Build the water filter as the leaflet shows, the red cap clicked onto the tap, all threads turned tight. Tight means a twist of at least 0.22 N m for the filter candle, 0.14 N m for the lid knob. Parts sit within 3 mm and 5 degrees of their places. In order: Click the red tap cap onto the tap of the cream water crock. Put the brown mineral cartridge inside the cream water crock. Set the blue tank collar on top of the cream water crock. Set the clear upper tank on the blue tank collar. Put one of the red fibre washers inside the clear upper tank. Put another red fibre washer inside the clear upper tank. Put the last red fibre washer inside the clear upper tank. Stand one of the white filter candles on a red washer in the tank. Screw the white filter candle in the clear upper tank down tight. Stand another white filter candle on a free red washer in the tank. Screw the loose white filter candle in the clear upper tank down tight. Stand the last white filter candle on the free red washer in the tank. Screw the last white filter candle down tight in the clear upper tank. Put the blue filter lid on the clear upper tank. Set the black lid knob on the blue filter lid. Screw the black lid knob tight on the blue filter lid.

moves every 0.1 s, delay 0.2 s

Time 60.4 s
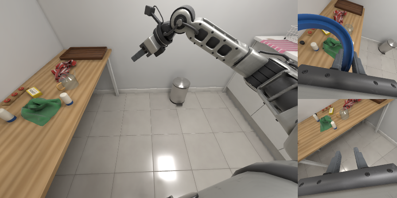C547 R487555362430565530540500592035e584546313 L357554313491559581599499511023e374528198

B494500506
B485500515
B474499526
R499498497 L499498497 B463499537
L500498497 B454498547
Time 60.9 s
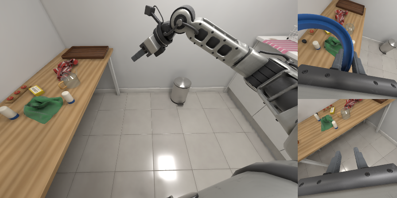C547 R487555362431566530540501592035e584546313 L357554313491559580599500511023e374528197

L500499497 B447498555
R500499499 B441497560
B437496564
L500499499 B434496567
L500499499 B434496568
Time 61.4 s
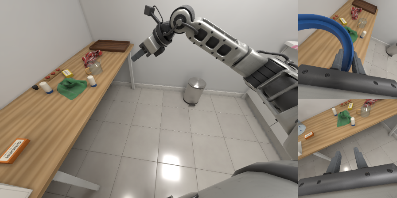C547 R487555362431566530540500592035e584546313 L357554312491558581599500511023e375528197

R500500500 B436496566
B439496562
B444497557
B451497551
B459498543
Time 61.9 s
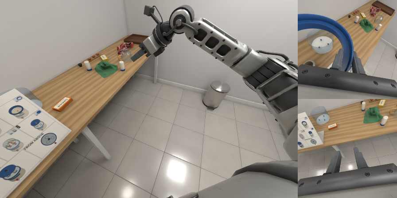C547 R487555362431566530540500592035e584546314 L356554312491558581599500511023e375528197

R501501501 L501500503 B468499533
B478500522
R501501502 B489500511
R501501502 L501501503 B501500506
R501501502 L501501503 B511500512
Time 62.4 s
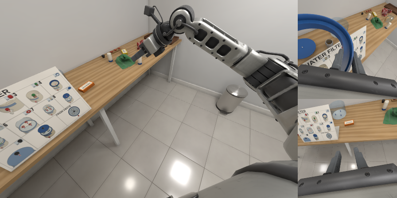C547 R487555362431565530540500592035e584546314 L357554313491558581599500511023e374528198

R500501502500500500500 B521500525
R498501500 L498500499 B530501537
B539502548
R498501501 B546503558
B553503565
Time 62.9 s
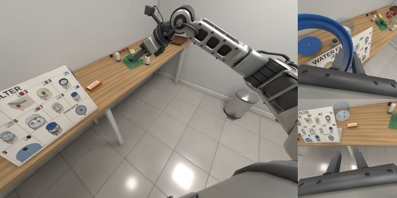C547 R487555362430565530540500592035e584546314 L357554313491558581599500511023e374528198

L498501500 B557504571
B560504574
L499500499 B561504576
L500500499 B560504575
B558504573
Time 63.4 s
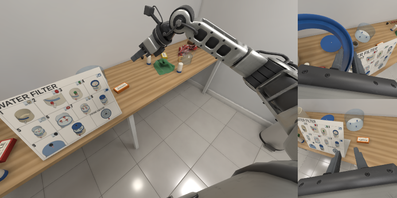C547 R487555362430565530540500592035e584546313 L356554312491558581599500511023e374528197

B555504568
B549503561
B542502552
B534502542
L501498500 B525501531
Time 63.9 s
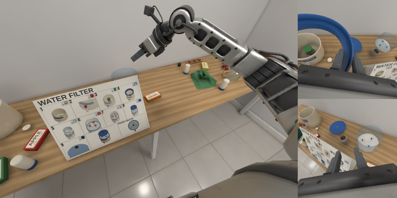C547 R487555362431566530540500592035e584546313 L357554312491559581599500511023e375527197

R501499499 B515500519
R502499499 L501499500 B507500507
R503499499 L502498500 B510500500
L501499500 B524500499
B540500500
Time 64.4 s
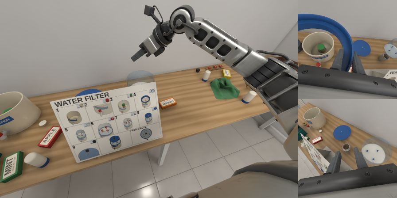C547 R487555362431565530540500592035e584546313 L357554313491559581599500511023e375528197

B550500500
B552500500
B546500500
B534500500
B518500500
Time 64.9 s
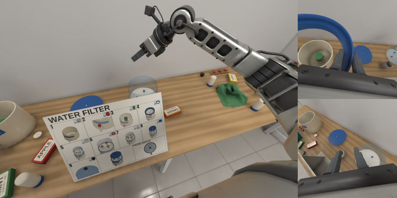C547 R487555362431565530540500592035e584546313 L357554313491559581599500511023e374528197

hold
hold
hold
hold
L500501501
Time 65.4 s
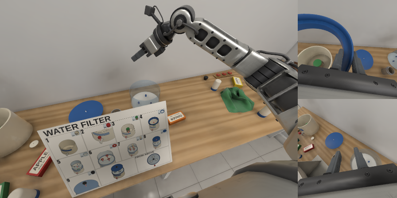C547 R487555362430565530540500592035e584546314 L357554313491558581599500511023e374528198

hold
hold
hold
L493500501500497500500
L485502502500493500500
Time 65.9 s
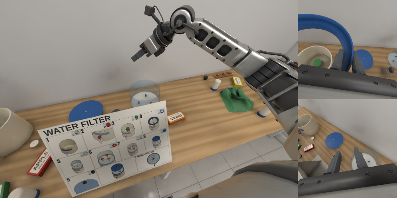C547 R487555362431565530540500592035e584546313 L357554313491558581599500511023e374528198

L475517504500491501500
L467535505500490501500
L463543506500489500500
L462543505500489500500
L463542505500489501500
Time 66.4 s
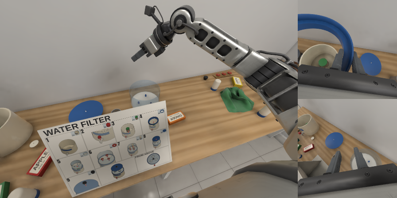C547 R487555362431565530540500592035e584546313 L345564315479559578597500525023e374531201

L463542505500489501500
L464544505500489500500
L466543505500489500500
L478539503500490501500
L490533500500492501500
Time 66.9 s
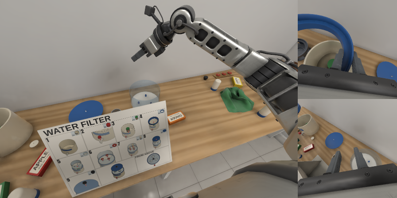C547 R487555362431565530540500592035e584546313 L325588318465559573590499544023e374544212

L497519499
hold
hold
hold
hold
L520500512499500500500
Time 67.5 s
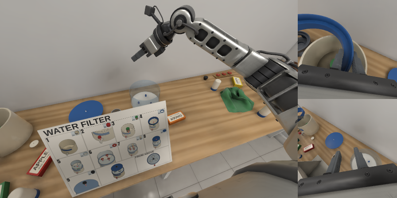C547 R487555362431565530540500592035e584546313 L320599319458558569585500552023e375551218

L537501523
L537505523499500501500
L525509515
L513507507
hold
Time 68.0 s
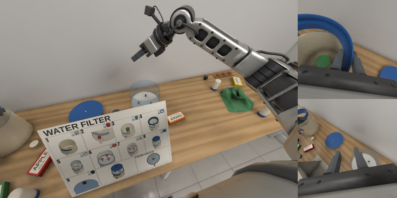C547 R487555362431565530540500592035e584546313 L332600326457559568585501552023e376554220

hold
L500500500
L500501500
L500508501
L500515500
L500516500
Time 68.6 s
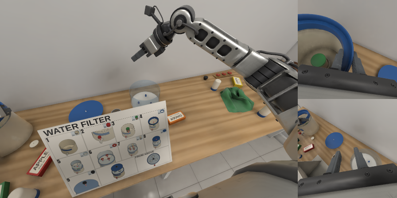C547 R487555362431565530540500592035e584546313 L335602327458559569585501552023e377556221

L500511500
L500506500
hold
L500501500
hold
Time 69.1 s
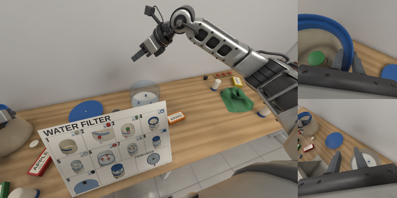C547 R487555362431565530540500592035e584546313 L335609328457559569585501552023e378559222

L500501500500500500513
hold
hold
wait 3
R499502499 L500486500e496490498
R499508498500499499500 L503471501500501500500
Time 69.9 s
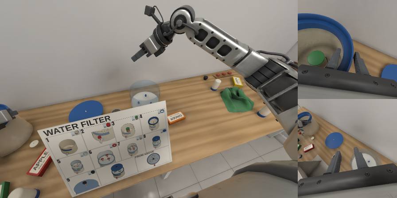C547 R487555362431565530540500592035e584546313 L335609328458559569585501552036e378559223

R498526497 L517465503499505500500
R497544497499499499500 L534465506499510499500
R497553497499498499500 L541464508499514499500
R497553496500498500503 L542463508498516499500
R497553496 L539460508498516499500
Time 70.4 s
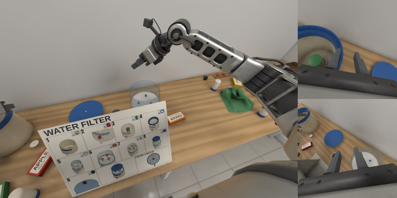C547 R486566361431567529538500592035e585550312 L343595329463560571589501545036e376553219

R497552496500499499500 L536457507499516499500
R497552496 L535456507499516500500
R497550496500499499500 L534456506498516500500
R498543497500499499500 L534456506498516499500
R499533498500499500500 L536457506499516499500
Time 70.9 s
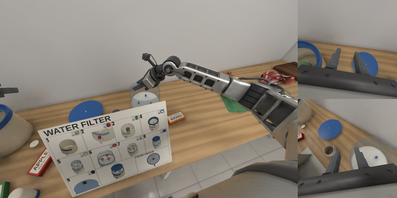C547 R484595359431567527536500593038e584562307 L364573333486562577598501517036e374545218

R500518499 L542468507499516499500
R500506500 L547481508498517500500
L543495507498515500500
L534504505499510500500
L519505503500505500500
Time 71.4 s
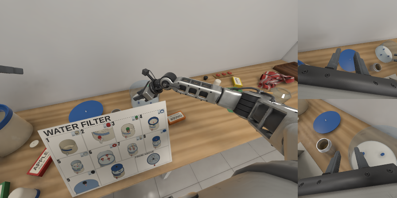C547 R484609358431567526535500594038e582568305 L383554336508564576599500490036e374543227

L506502501
hold
hold
R501511499
R502522499
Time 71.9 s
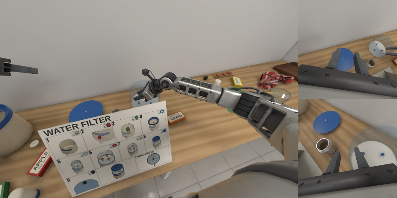C547 R484610358431568526535500594038e582568305 L395555338517565574597501477036e375545230

R501524499
R500518500
R500511500
hold
hold
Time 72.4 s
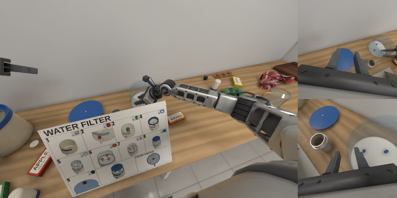C547 R484619357431568526535500594038e581571303 L395555338517565574597500477036e375545230

hold
hold
R500500499500500500462
hold
hold
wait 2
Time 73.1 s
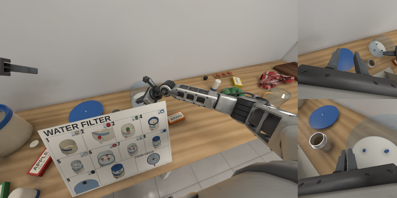C547 R484619357431568526535500594005e581571303 L395555338517565574597500477036e375545230

hold
R506490502500501500500
R515480504500503500500
R531476509501506499500
R544477511502508499500
R549476511502510500500
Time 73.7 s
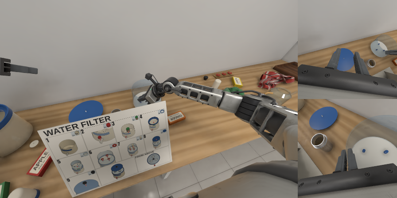C547 R489614358432568527537501593005e584569303 L395555337517565574597500477036e375545230

R546471511503510500500
R541466510503510499500
R538462510502509499500
R535458509502509499500
R534457509502510499500
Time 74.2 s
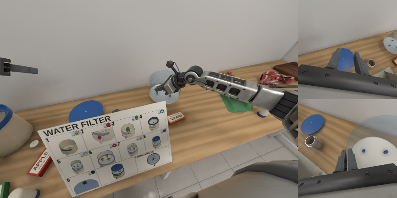C547 R513599364439568540554499584005e601559296 L395555337517565574597500477036e375545230

R534457508502510500500
R534458508502509500500
R534457508502509499500
R534457508502509498500
R535457509502509499500
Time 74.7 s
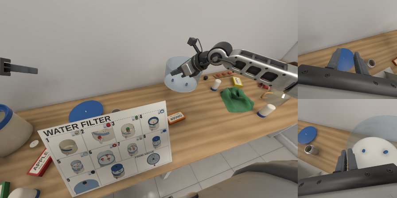C547 R532577368447568551569499572005e612547290 L395555337517565574597500477036e375545230

R536459509502510499500
R540465509502510499500
R545472509502510498500
R550485510501511498500
R551497511501510499500
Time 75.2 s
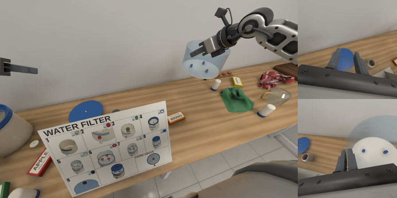C547 R553556373458568561581498558005e618537284 L395555337517565574597500477036e375545230

R545503510501508499500
R535504507501507498500
R518502503
R505500501
hold
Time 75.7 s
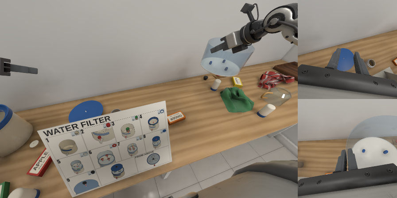C547 R576555377469568566589497545005e622532276 L395555337517565574597500477036e375545230

R500499499501500498500
hold
R500498499502500498500
hold
hold
R501499500 B499500501
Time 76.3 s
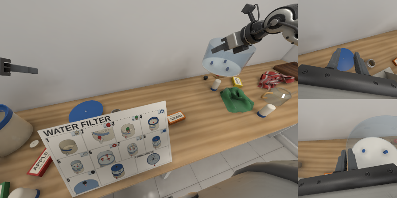C547 R576555377470568567589496545005e622531276 L395555337517565574597500477036e375545230

B492500509
B478500525
R499497498 L499499497 B464499542
B452498554
R499497498 L499498497 B445497562
